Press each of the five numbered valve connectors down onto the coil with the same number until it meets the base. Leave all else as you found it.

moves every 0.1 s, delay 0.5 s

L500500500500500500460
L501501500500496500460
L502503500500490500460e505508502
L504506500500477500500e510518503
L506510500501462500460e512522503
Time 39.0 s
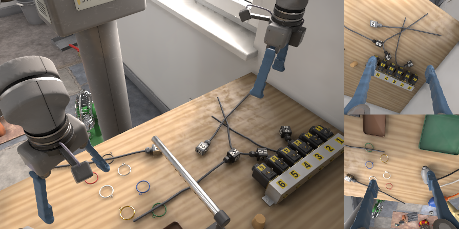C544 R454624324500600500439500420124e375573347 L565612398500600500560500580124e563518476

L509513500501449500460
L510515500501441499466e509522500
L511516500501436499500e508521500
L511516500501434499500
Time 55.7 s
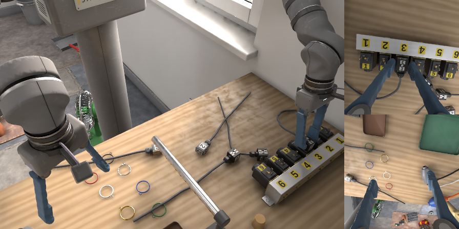C544 R454624324500600500439500420124e375572347 L595647376511598482416499446034e566554463

L437509504505533507500
L430512504504537508500
L425513505503539510500
L424513505501539511500
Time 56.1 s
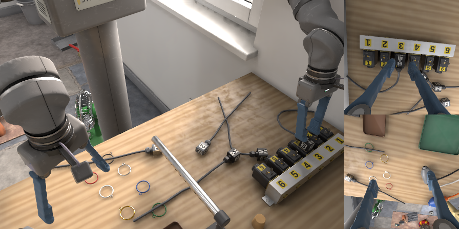C544 R454624324500600500439500420124e375573347 L591641377508598483412499452034e567550465

L424513506500539511500
L424513506499539512500
L424513506497539512500
L426513505496538513500
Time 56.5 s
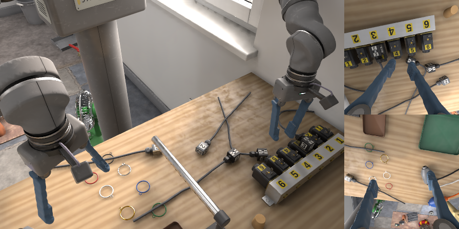C544 R454624324500600500439500420124e375573347 L571644378495599487401493487031e567551465

L433515505495534512500
L444516504495528510500
L461516503496519507500
L477514502497511505500
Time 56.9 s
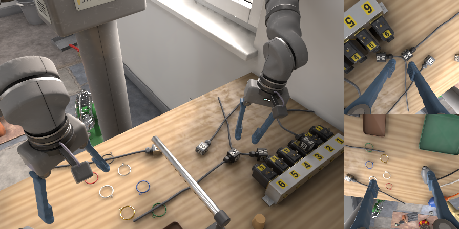C544 R454624324500600500439500420124e375572347 L547648379479597492406482528031e566554463

L489510501
L496506500499502501500
hold
hold
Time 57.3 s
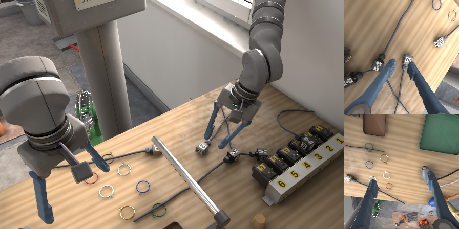C544 R454624324500600500439500420124e375572347 L529653381467594496422475558031e564560460

hold
L501507500
L500514499
L500517499
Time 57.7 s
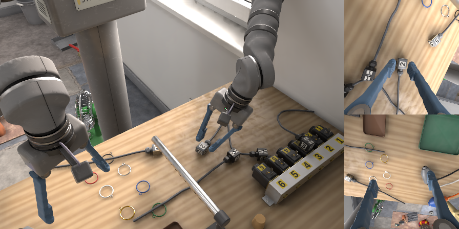C544 R454624324500600500439500420124e375572347 L526655381464593496426474562031e563563459

L500515499
L499510501
L498505502
L494504505
L492504507501500501500
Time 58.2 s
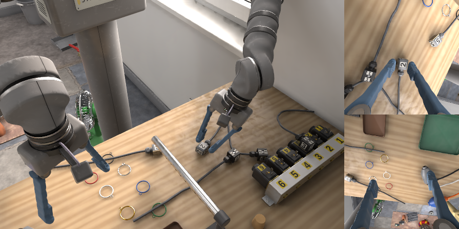C544 R454624324500600500439500420124e375572347 L526658381464593496426474562031e563564459

L490506509504500504500
L490508508506500507489
L493508506506500507500
hold
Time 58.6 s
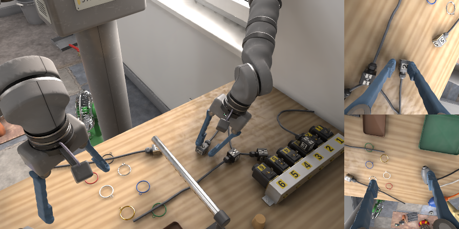C544 R454624324500600500439500420124e375572347 L526660381464593496426474562031e562566459

hold
hold
hold
L501504500499500499500
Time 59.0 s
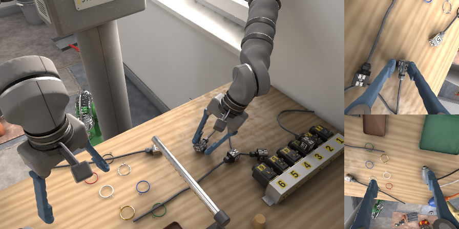C544 R454624324500600500439500420124e375572347 L523661383461592499427470561031e562567458

L501502500497500496500
L500500501494500493500e506487507
L499500502490500488500
L498501503487500484500
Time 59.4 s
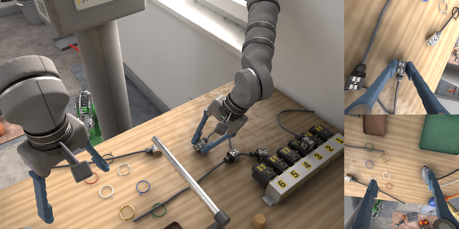C544 R454624324500600500439500420124e375572347 L522661384457590502428464560021e561568458

L496504504484500481500
L495506504484500482500
L495505503488500487500
L496503502493500493500
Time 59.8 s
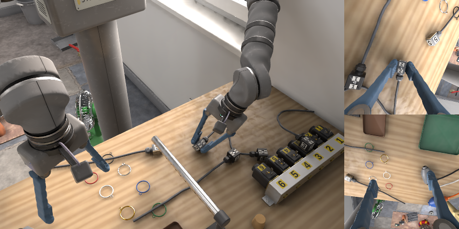C544 R454624324500600500439500420124e375572347 L522661384459591500427467560021e562567458

hold
L499501500499500499490
L499500500500500500490
L499500500500500500490
